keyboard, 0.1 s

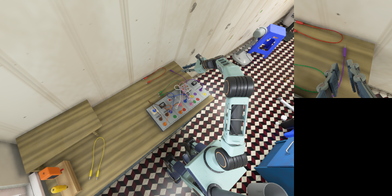R 341 838 721, -53 74 40, 37 -22 90, 20. Base. Camera 952, 4 88 47, 100 -4 0

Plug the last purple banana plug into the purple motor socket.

> a4 f13 w4 k1 e3 j4
